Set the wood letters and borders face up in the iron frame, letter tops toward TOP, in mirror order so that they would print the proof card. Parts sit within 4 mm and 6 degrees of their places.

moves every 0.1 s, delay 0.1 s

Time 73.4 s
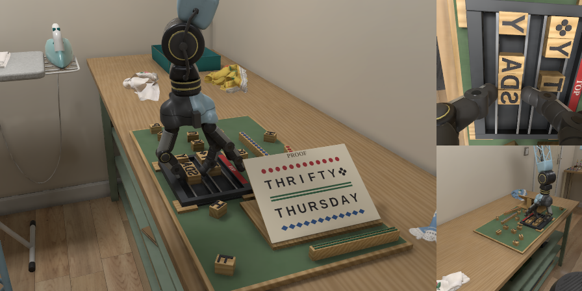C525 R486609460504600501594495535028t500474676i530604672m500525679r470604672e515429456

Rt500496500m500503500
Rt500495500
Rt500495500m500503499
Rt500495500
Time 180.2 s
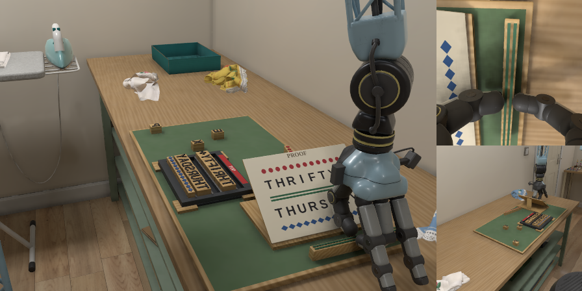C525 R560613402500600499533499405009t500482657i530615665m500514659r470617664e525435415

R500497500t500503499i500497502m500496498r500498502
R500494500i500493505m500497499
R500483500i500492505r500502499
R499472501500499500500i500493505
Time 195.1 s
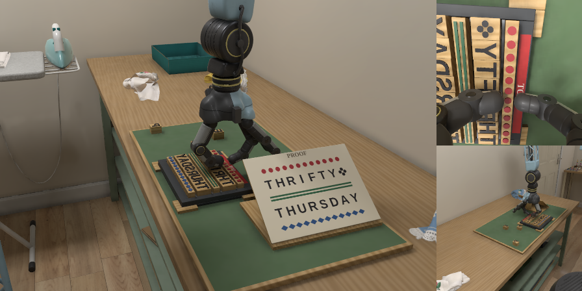C525 R505610469501600500593499536011t500481658i530622659m500516660r470621660e507426471

Ri500501499
R500498500t500499500m500502500r500501499
R500488500t500495500m500505500
R500474500t500492500m500509500
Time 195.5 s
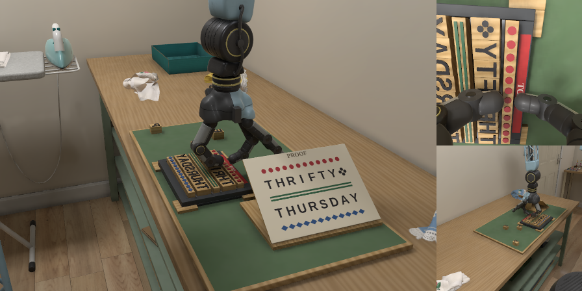C525 R505610469501600500593499535012t500481658i530625657m500517660r470624657e507426471

R499459503t500489501m500511500
R497450507t500488500m500512500
R494447516t500487501m500512501
R491449524t500487506m500512506
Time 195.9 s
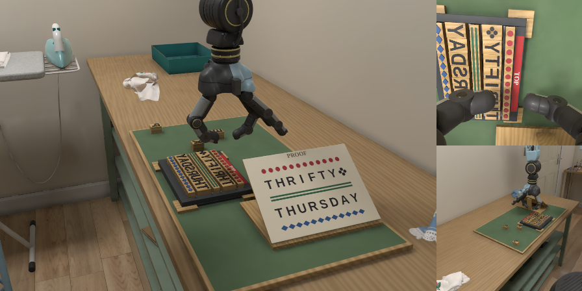C525 R505593471502600501593498536035t500470658i530625657m500529660r470624657e503411470

R488455530t500487512m500511511
R488463531t500487515m500507513
R490474525t500488513m500510512
R493483516t500489508m500511508
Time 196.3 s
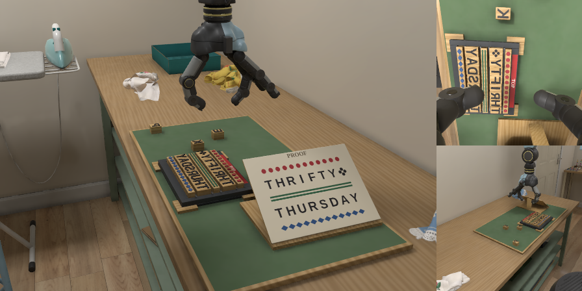C525 R500576482502600501593498535064t500454671i530625657m500542672r470624657e491393475

R497492507t500489503m500513504
Rt500489500m500512501
Rt500489499m500512500
R500500500t500489499m500512500
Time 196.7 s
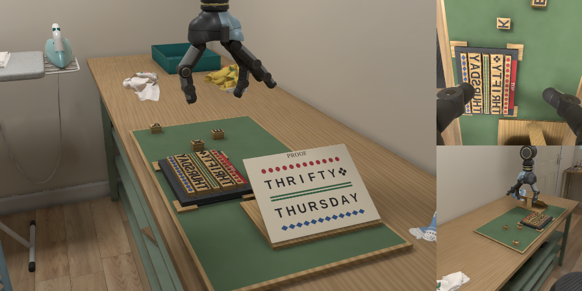C525 R499573485501600500593499536093t500440676i530625657m500557678r470624657e486389477

Rt500489500m500512500
Rt500487500m500512500
Rt500487500m500512500
Rt500488500m500512500
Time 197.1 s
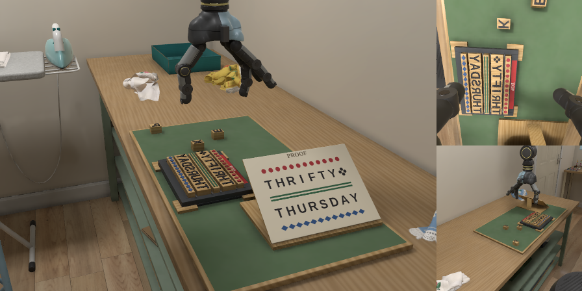C525 R499573485501600500593499536116t500429676i530625657m500569678r470624657e487389477

Rt500488500m500511500
Rt500487500m500511500
Rt500491501m500510500
hold
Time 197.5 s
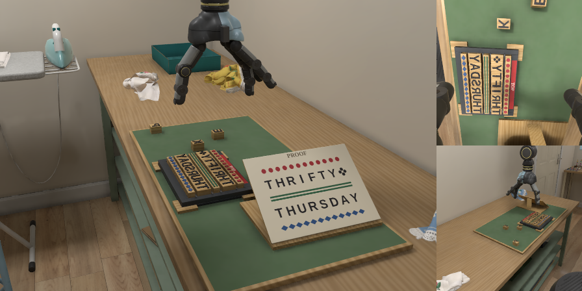C525 R499573485501600500593499536150t500413676i530625657m500586678r470624657e487389477

Rt500496500
hold
Rt500498499
hold
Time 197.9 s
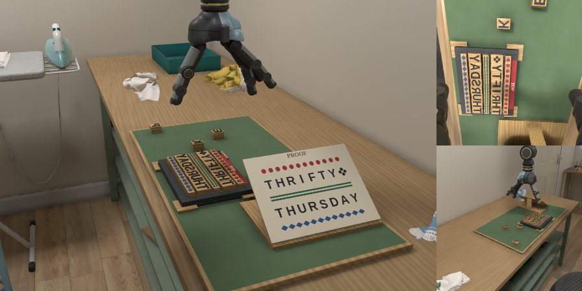C525 R499573485501600500593499536152t500407676i530625657m500591678r470624657e487389477

hold
hold
hold
hold
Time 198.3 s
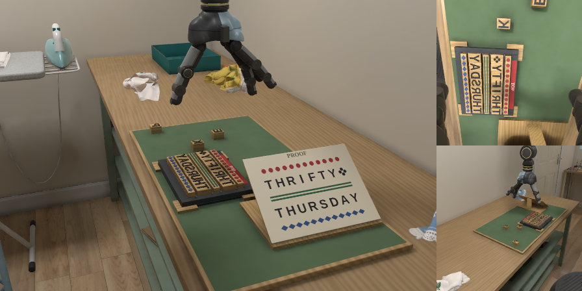C525 R499573485501600500593499536152t500407676i530625657m500591678r470624657e487389477

hold
hold
hold
hold
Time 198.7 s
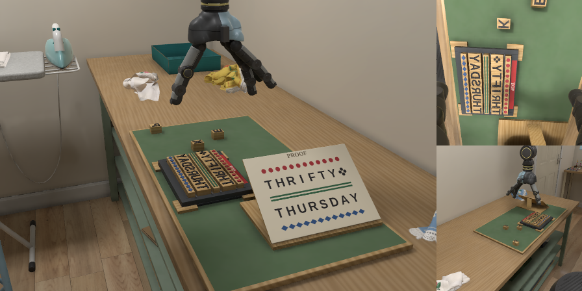C525 R499573485501600500593499536152t500407676i530625657m500591678r470624657e487389477

done
